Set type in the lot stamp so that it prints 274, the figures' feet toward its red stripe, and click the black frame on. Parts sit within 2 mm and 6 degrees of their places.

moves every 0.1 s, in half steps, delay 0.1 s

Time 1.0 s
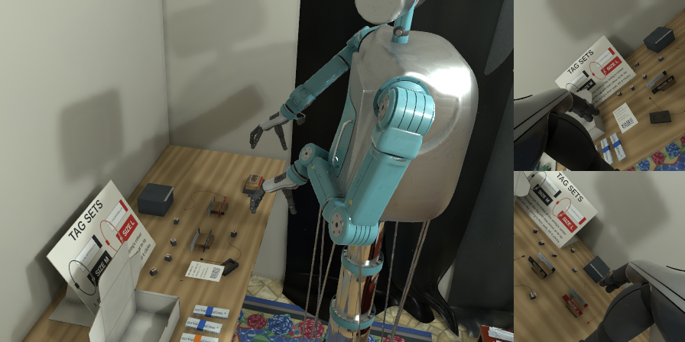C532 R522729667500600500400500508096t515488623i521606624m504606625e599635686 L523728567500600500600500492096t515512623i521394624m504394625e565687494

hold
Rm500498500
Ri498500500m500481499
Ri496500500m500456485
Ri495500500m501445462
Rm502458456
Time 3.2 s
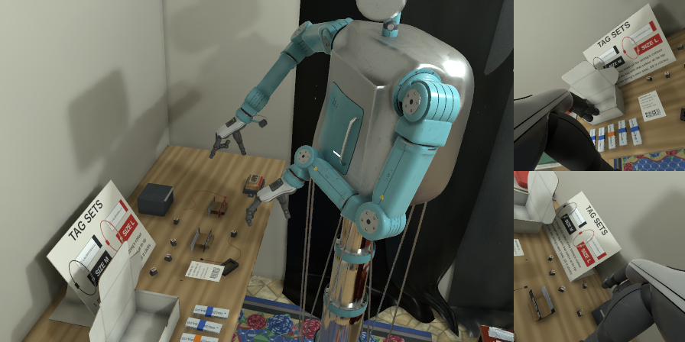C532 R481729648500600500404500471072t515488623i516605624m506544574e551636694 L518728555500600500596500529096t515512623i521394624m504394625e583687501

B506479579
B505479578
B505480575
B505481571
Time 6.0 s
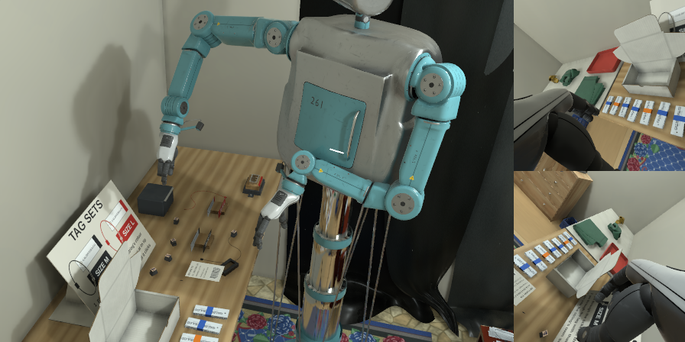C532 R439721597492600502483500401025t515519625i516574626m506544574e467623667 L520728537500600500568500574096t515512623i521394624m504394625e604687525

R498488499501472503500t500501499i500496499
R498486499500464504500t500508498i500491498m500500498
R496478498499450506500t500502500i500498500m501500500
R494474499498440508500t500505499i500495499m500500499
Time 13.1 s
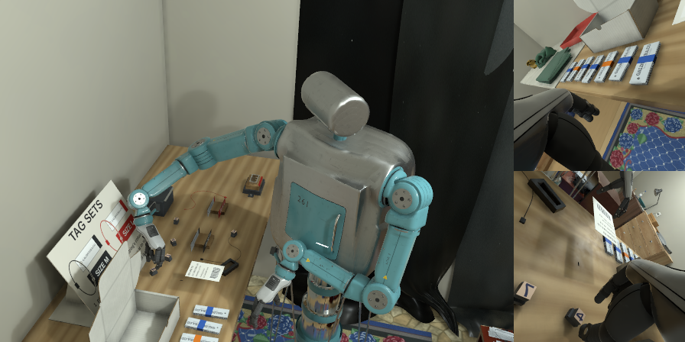C532 R424802587486598486568500427022t515522624i516573625m506543574e464728647 L520806537500600500568500574096t515512623i521394624m504394625e600764517

Re520534492
Re521536488
Re521534484
Rt500502500i499499500e520534481
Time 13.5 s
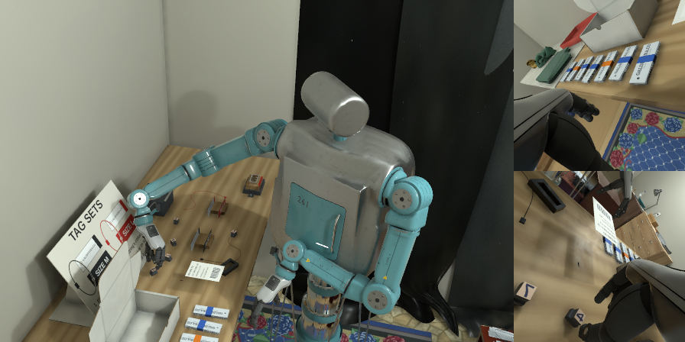C532 R424802587486598486568500427022t515522624i516573625m506543574e468735646 L520806537500600500568500574096t515512623i521394624m504394625e600764517

R500512500t500506500i499495500e519532478
R500526500e512524479
R498530499t500505500i500494500e507514481
R500530500t500505500i500494500e504508487
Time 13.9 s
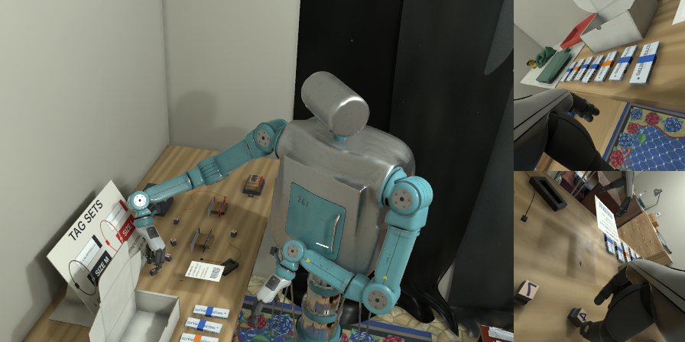C532 R424805587486598486568500427016t515526625i515569626m506543574e472742641 L520806537500600500568500574096t515512623i521394624m504394625e600764517

R500522500t500504500i501494500
R500514500t500504500i501494500
Rt500504500i501494500
Rt499505500i500494500
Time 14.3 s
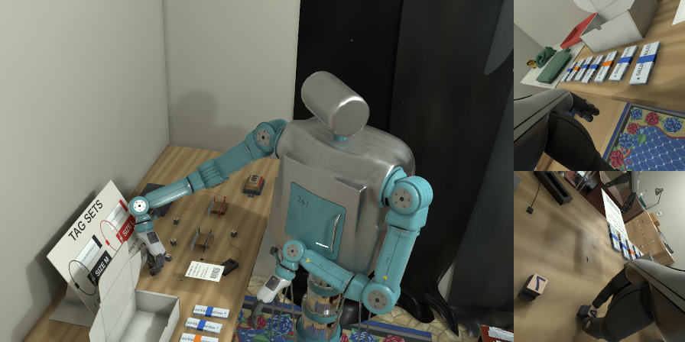C532 R424809587486598486568500427007t515531625i516562626m506543574e472743639 L520806537500600500568500574096t515512623i521394624m504394625e600764517

Rt500501500i500498500
R499502502t500504498i500495498m500500499
Rt501505498i501494498m500500497
Rt501508498i501493498
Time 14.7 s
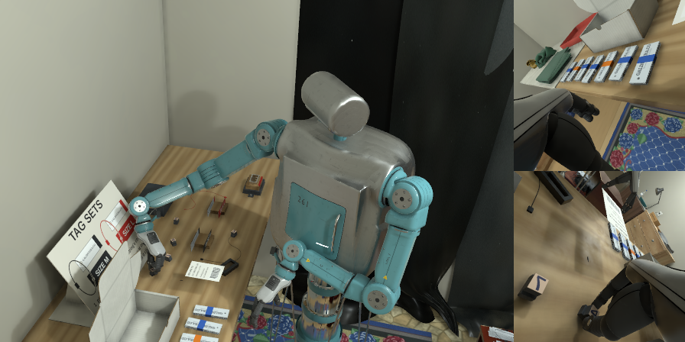C532 R424810587486598486568500427005t515532625i516560626m506543574e472743639 L520806537500600500568500574096t515512623i521394624m504394625e600764517

R500490500m500500497
R500478500m500500497
R504460506498508499500m500500497
R510446516497518496500
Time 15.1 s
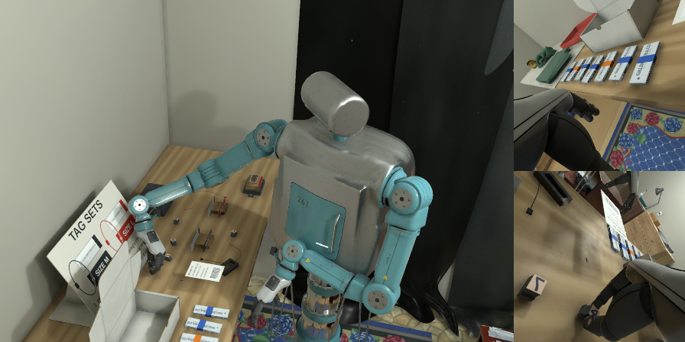C532 R424808587486598487568500427004t515533624i516559626m506544570e472743640 L520806537500600500568500574096t515512623i521394624m504394625e600764517

R522440537495536491500i501493498m500500497
R532440558493554486500
R542444575491568482500
R548450585489574481500
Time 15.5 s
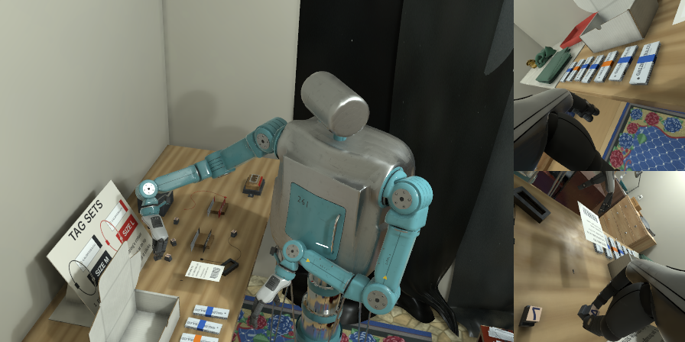C532 R428796594488598487548495412004t515533624i516560626m506544567e480740655 L520806537500600500568500574096t515512623i521394624m504394625e600764517

R552458591492576480500e627500574
R553464594494578480500
R554474597496578480500
R555482599496578480500
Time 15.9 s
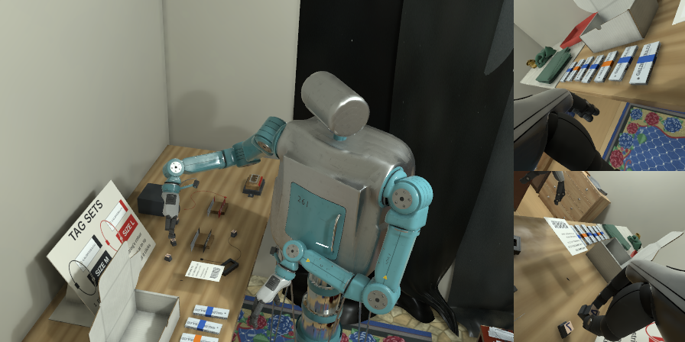C532 R439786613494599486494486401004t515533624i516560626m506544566e505739672 L520806537500600500568500574096t515512623i521394624m504394625e600764517

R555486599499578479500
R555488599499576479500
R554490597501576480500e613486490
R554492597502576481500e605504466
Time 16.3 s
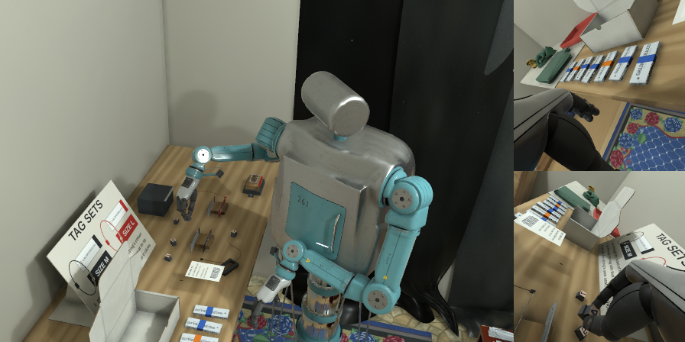C532 R450782634500599486440489420004t515533624i516560626m506544566e532736676 L520806537500600500568500574096t515512623i521394624m504394625e600764517

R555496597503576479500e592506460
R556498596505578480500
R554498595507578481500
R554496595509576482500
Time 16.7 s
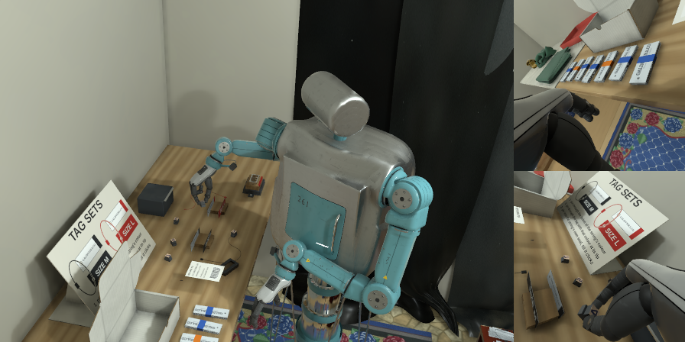C532 R462781654507599486406502465004t515533624i516560626m506544566e552736669 L520806537500600500568500574096t515512623i521394624m504394625e600764517

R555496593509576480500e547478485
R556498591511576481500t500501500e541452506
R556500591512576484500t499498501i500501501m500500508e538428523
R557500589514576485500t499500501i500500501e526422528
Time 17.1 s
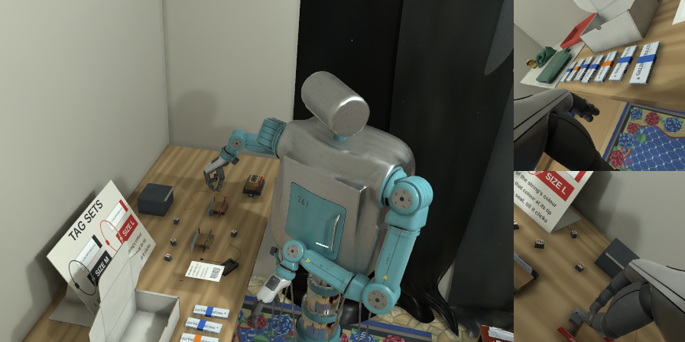C532 R474780674513598488403515520000t516539623i517553624m506544566e563730667 L520806537500600500568500574096t515512623i521394624m504394625e600764517

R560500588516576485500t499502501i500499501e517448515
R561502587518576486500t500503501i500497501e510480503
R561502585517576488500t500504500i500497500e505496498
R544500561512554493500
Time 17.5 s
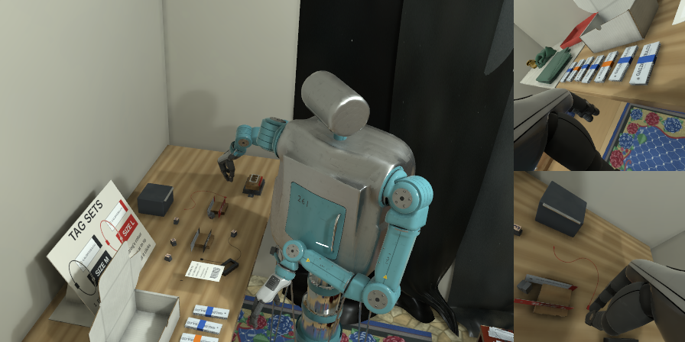C532 R486780693517598490431519570000t515539625i516553626m506544574e567719670 L520806537500600500568500574096t515512623i521394624m504394625e600764517

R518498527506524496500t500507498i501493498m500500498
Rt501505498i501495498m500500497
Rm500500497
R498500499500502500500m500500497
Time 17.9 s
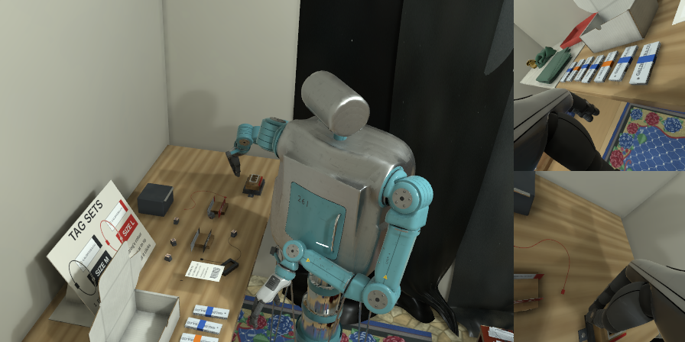C532 R492780701518598491451517585000t515541625i517552626m506544572e567719670 L520806537500600500568500574096t515512623i521394624m504394625e600764517

R494502490501508503500t500500499i500501500m500500499e496500503
R485504480505516504500t500490500i499510501m500500502e490512502
R472510462508528506500t500484500i499516500m500500504e477554487
R460514445512540508500e458588476
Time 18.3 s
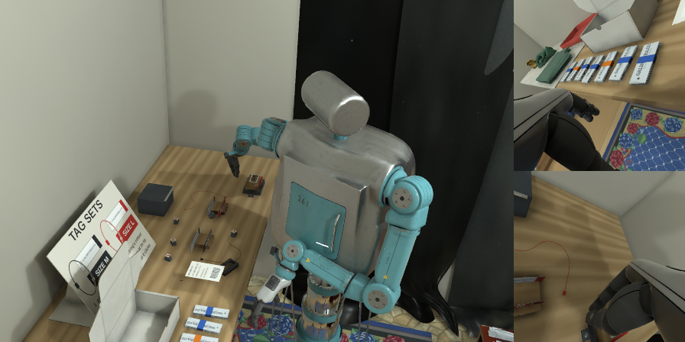C532 R491780699516598492456515588000t515539624i516554626m506544571e566720670 L520806537500600500568500574096t515512623i521394624m504394625e600763517

R451514435515548510500
R449514431518552509500i499504500
R449518431521554508500
R448520437522552506500e398588458
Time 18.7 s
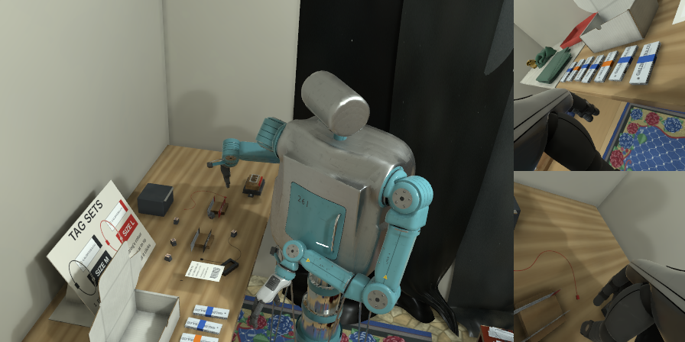C532 R481783687507600498486503599016t515525624i516568625m507544574e555738665 L520806537500600500568500574096t515512623i521394624m504394625e600763517

R458520453516542503500e414602401
R474522466511530501500e438588384
R486524473507522499500e454556405
R486524478509520500500e459536427
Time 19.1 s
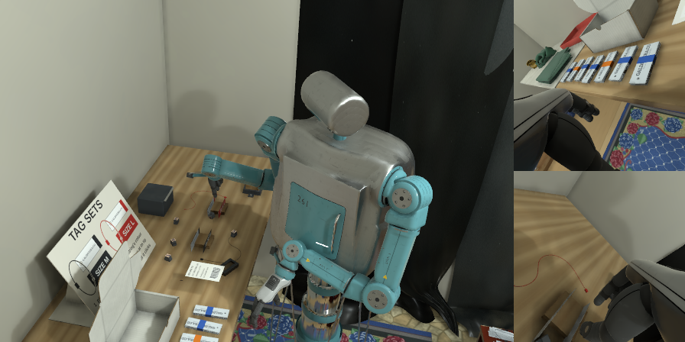C532 R472787677505600508518491598017t515525624i515569625m507544574e537758648 L520806537500600500568500574096t515512623i521394624m504394625e600763517

R484526479509522500500e459528434
R483544476512532497500e450524432
R484558479515538496500
R489554486514532498500
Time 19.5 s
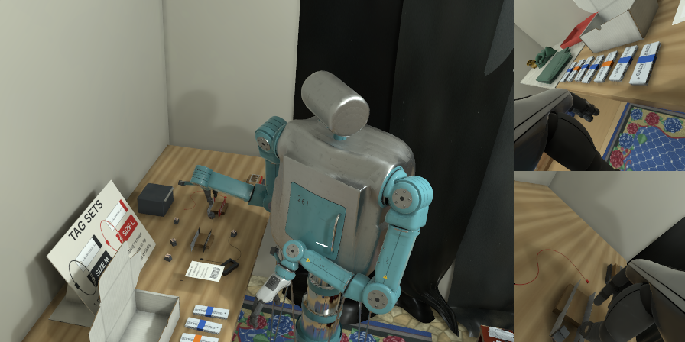C532 R469794672507599514535485592017t515525624i515569625m507544574e528764633 L520806537500600500568500574096t515512623i521394624m504394625e600763517

R495540496509520500500
R501522498
hold
hold
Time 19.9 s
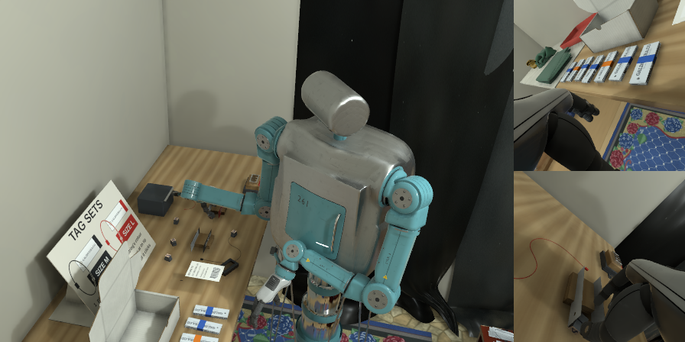C532 R468803671511598519550478584017t515525624i515569625m507544574e522765627 L520806537500600500568500574096t515512623i521394624m504394625e600763517

hold
R497514501
R497526501
R500530500
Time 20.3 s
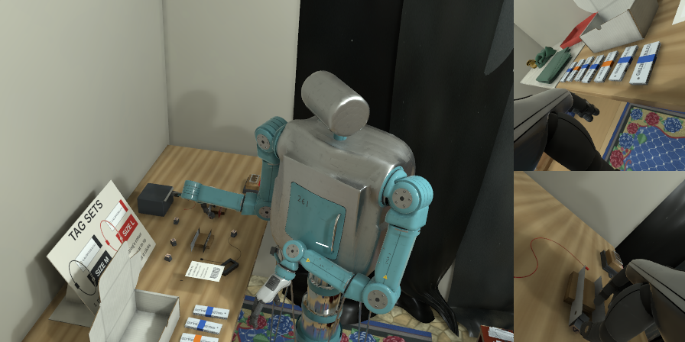C532 R468804670511598519550478584017t515525624i515569625m507544574e522765627 L520806537500600500568500574096t515512623i521394624m504394625e600763517

R500528500
R500520500
R500512500
R500506500
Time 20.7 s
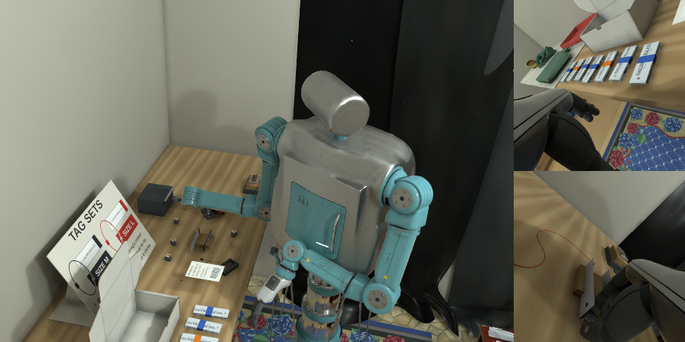C532 R468809670511598519550478584017t515525624i515569625m507544574e522766626 L520806537500600500568500574096t515512623i521394624m504394625e600763517

hold
R500500500
hold
Rt500502500i500497500
Rt500505500i500495500
Ri500494500
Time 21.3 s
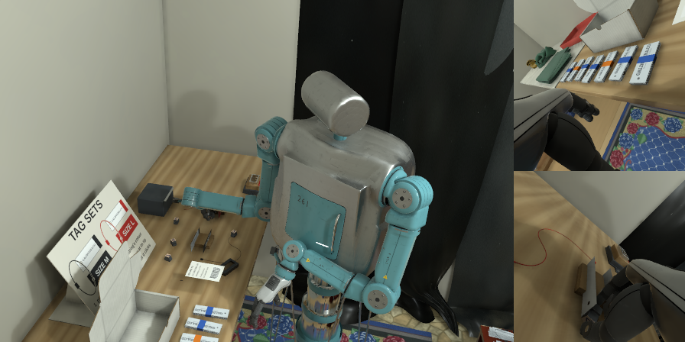C532 R468810670511598519550478584016t515525624i515568626m507544574e522766626 L520806537500600500568500574096t515512623i521394624m504394625e600763517

Rt500504500i500494500
Rt500503500i501494500
Rt500499500i500498499
Rt500503499i501495498m500500499
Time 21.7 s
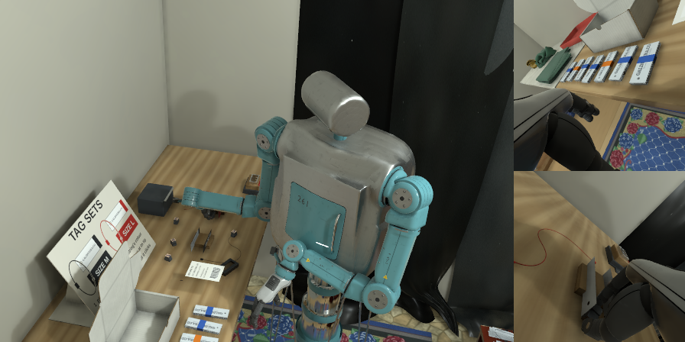C532 R468810670511598519550478584009t515529624i515562626m507544574e522766626 L520806537500600500568500574096t515512623i521394624m504394625e600763517

Rt501506499i501494498m500500497
Rt501507498
R500490500m500500497
R500476500m500500497
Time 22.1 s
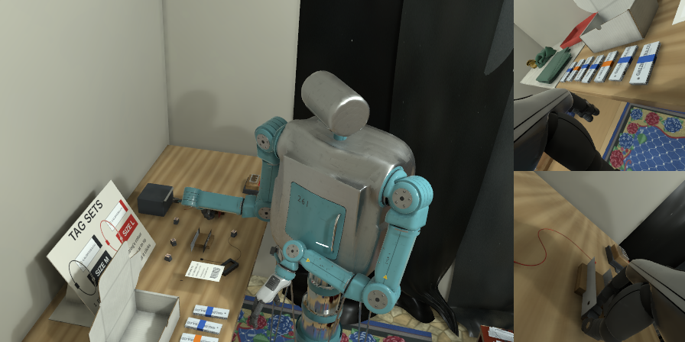C532 R468810670511598519550478584009t515529624i516561625m507544572e522766626 L520806537500600500568500574096t515512623i521394624m504394625e600763517

R500458500t500506499i500494498m500500497
R500442504m500500497
R503428521501494498500e501498516
R507424545501488498500i501494499m500500497e503498517
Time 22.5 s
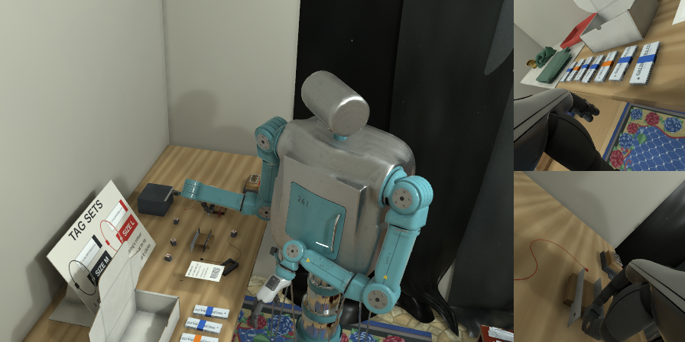C532 R468800671511598519549478584009t515529624i515561625m507544568e522765627 L520806537500600500568500574096t515512623i521394624m504394625e600763517

R510444580500482500500e507498517
R514470609500480500500e519492535
R518488624500478500500
R519496627500476500500
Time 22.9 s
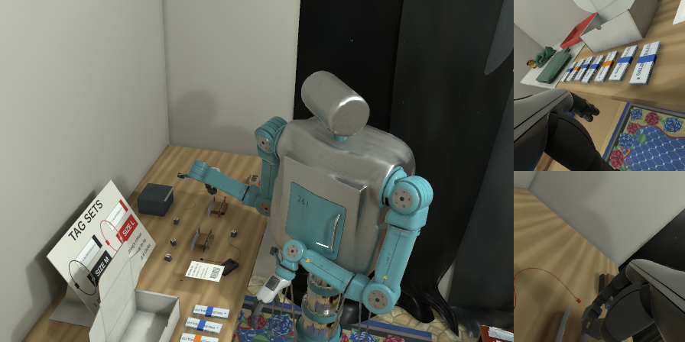C532 R470790689509598520538478590009t515530624i516562626m507544566e524765632 L520806537500600500568500574096t515512623i521394624m504394625e600764517

R517500626502476501500e536472577
R517502626502476501500e536466577
R517508626502476501500e529464569
R517518621499476502500
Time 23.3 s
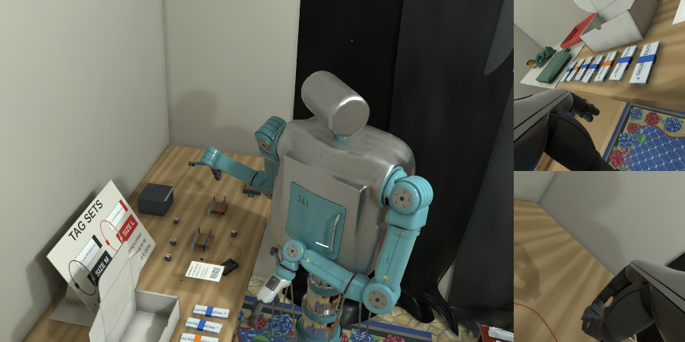C532 R474790716506598521521478595009t515530624i516561626m507544565e530759647 L520806537500600500568500574096t515512623i521394624m504394625e600764517

R514542600499478502500
R511564574501480503500
R507566541502486501500
R504550515502492501500
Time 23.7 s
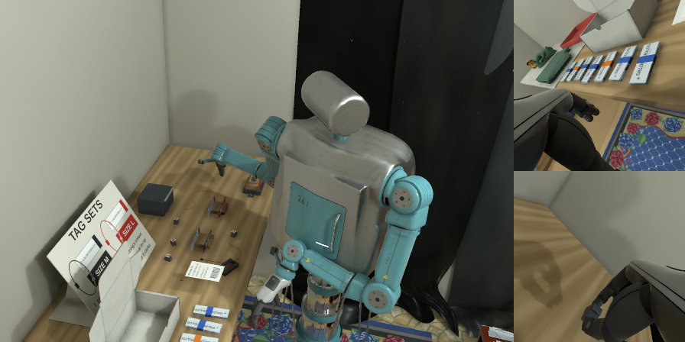C532 R476799735502598521507479597009t515530624i516562626m507544565e533753657 L520806537500600500568500574096t515512623i521394624m504394625e600763517

R502528501
R501512498
hold
hold
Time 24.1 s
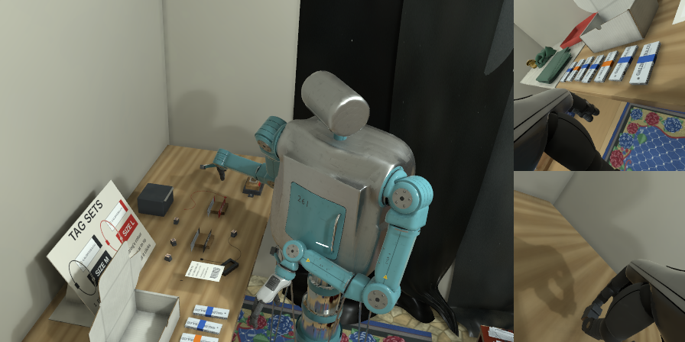C532 R476804736501598522505478597009t515530624i516562626m507544565e532754656 L520806537500600500568500574096t515512623i521394624m504394625e600763517

R502510501504504502500
R502520501505506503500
R500522500t502506499m500500499
R498516499
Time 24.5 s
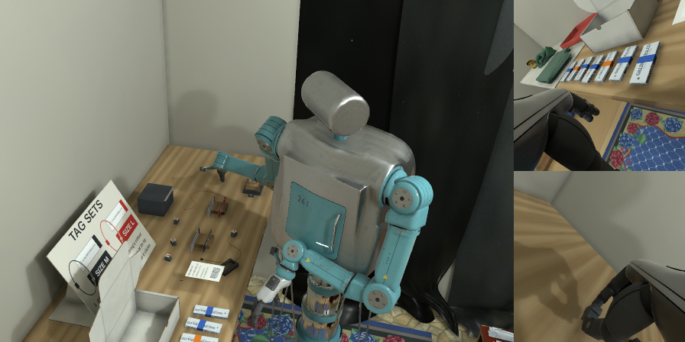C532 R476807736501597524507476597009t515530624i516562626m507544565e531754655 L520806537500600500568500574096t515512623i521394624m504394625e600763517

R500514500
R500514500
R500510500
hold
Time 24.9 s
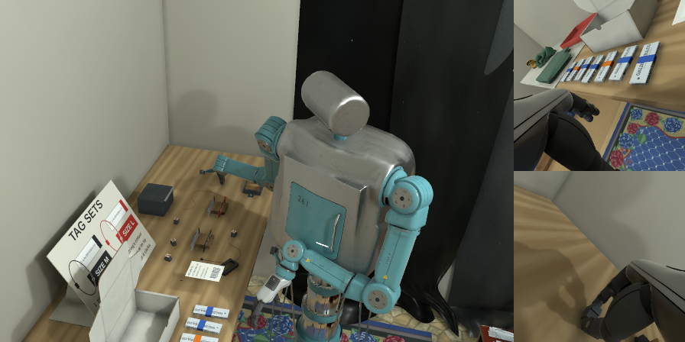C532 R476810736501597524507476597009t516530624i516562626m507544565e530755655 L520806537500600500568500574096t515512623i521394624m504394625e600763517

hold
Rt500504499i501495499
R502502501t500502500i500498500
Rt500499500i500501500
Rt500498500
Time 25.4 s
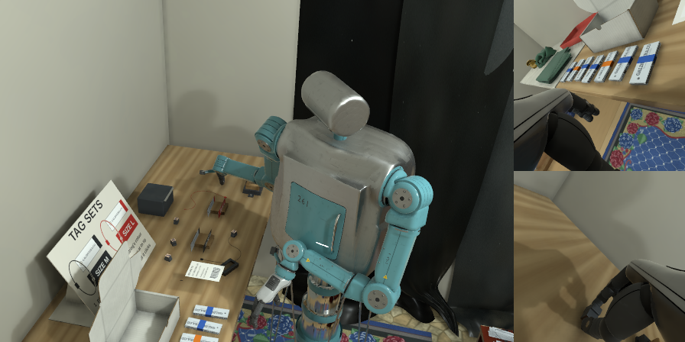C532 R476810736501597524507476597010t516529625i515562626m507544565e530755655 L520806537500600500568500574096t515512623i521394624m504394625e600763517

Rt500498500i500502500
R500498500t500497500i500503500
R498484499t500495500i500507500m500500502
R500470500501496498500t500493500i500509500
R499470502498484490500t499496500m500497504
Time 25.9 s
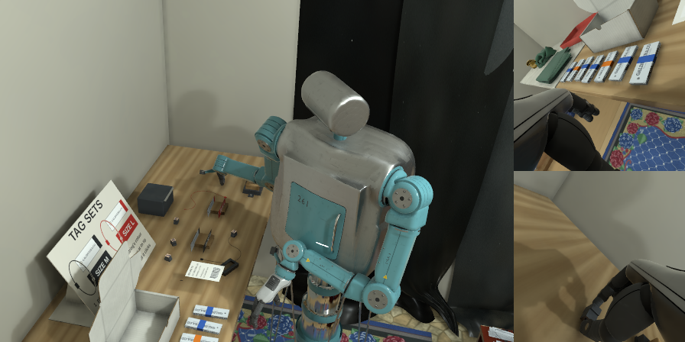C532 R476810736501597524507476597013t516526625i516565626m507544565e530755655 L520806537500600500568500574096t515512623i521394624m504394625e600763517

R497480501494470480500m499499507
R496488500495462473500i499500499
R496488498498458472500m500501505
R496488498499458471500e527466535
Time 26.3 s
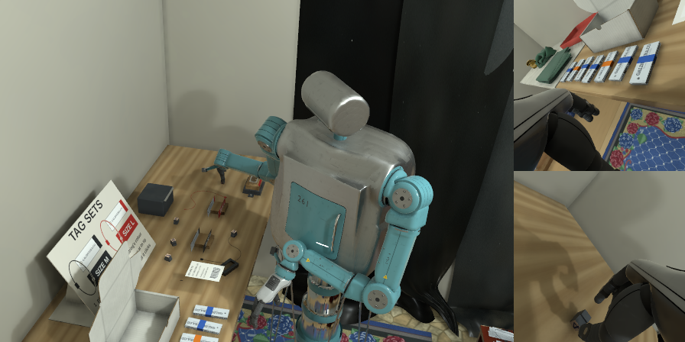C532 R476804736509597523487478597022t515521625i515573626m506543572e535752659 L520806537500600500568500574096t515512623i521394624m504394625e600763517

R496488498500458471500
R496490498502458472500
R497490496507458472500
R498488495508456473500
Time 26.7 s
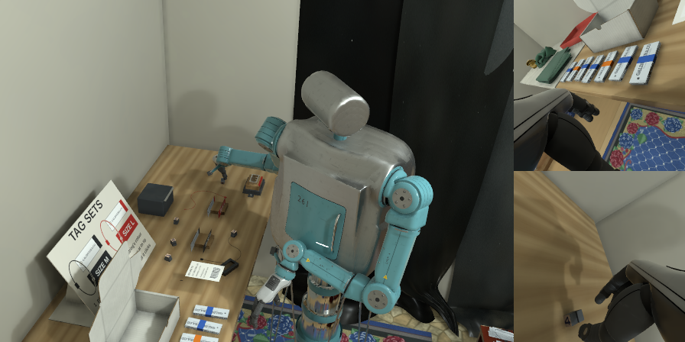C532 R476802736521593529454484587021t515521625i515572625m507543574e540745666 L520806537500600500568500574096t515512623i521394624m504394625e600763517

R499490493510458474500
R500494491512458475500
R498496490514458476500
R498502490517458477500
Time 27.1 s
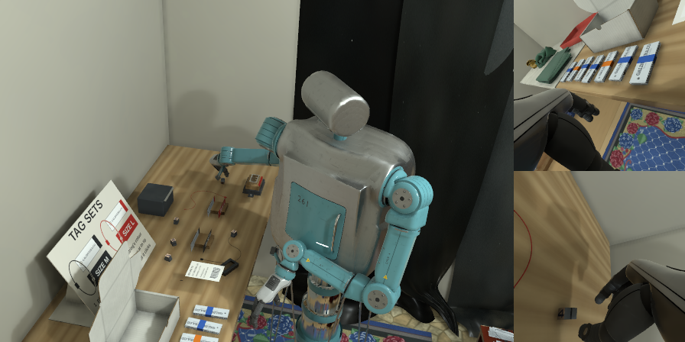C532 R476800735528585544427489567021t515521625i515572625m507543574e544739670 L520806537500600500568500574096t515512623i521394624m504394625e600763517

R498510490519458478500
R500514491520456481500
R502514492521458484500
R503514495522460486500
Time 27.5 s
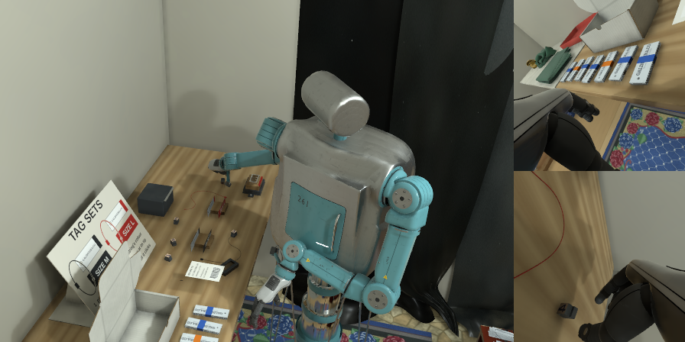C532 R475801734524573564408495540021t515521625i515572625m507543574e548736671 L520806537500600500568500574096t515512623i521394624m504394625e600763517

R502514496521464488500
R504516497515474492500
R503516499509484495500
R500512500
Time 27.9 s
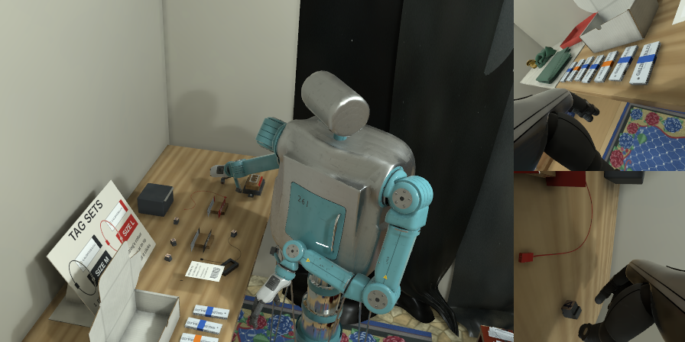C532 R475803733512561578401500515021t515521625i515572625m507543574e552736668 L520806537500600500568500574096t515512623i521394624m504394625e600763517

R500506500502498501500
R500500500
hold
hold
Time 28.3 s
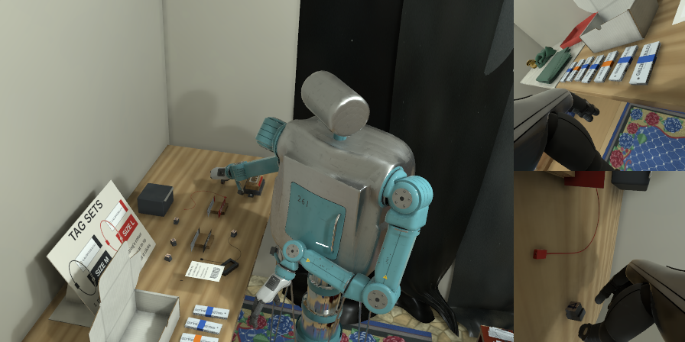C532 R475805733509560580401500512021t515521625i515572625m507543574e552738667 L520806537500600500568500574096t515512623i521394624m504394625e600763517

hold
R502512501
R501524503498502499500
R501530503
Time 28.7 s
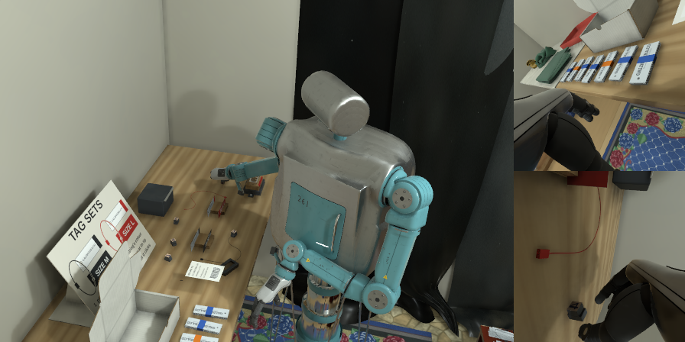C532 R476806733509560579401500512021t515521625i515572625m507543574e552738667 L520806537500600500568500574096t515512623i521394624m504394625e600763517

R499528502499500502500
R501522498
R501514498500500500500
hold
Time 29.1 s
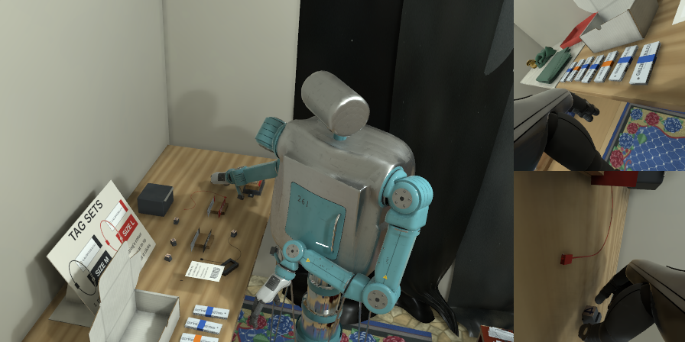C532 R476811734509561579401499512021t515521625i515572625m507543574e549742664 L520806537500600500568500574096t515512623i521394624m504394625e600763517

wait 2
Rt500503500i501498500
Rt500506500i501496500
Ri500496500
Rt500505500i500496500
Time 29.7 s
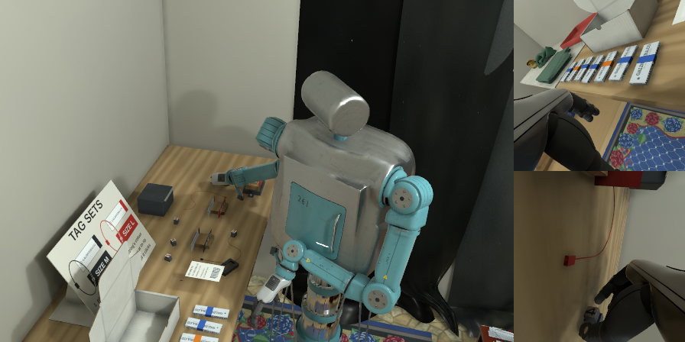C532 R476812734510561579401500512018t515524625i515571625m507543574e549743664 L520806537500600500568500574096t515512623i521394624m504394625e600763517

Rt500505500i500496500
Rt500505500i500496500
Rt500504500i500496500
Rt500505500i500496500
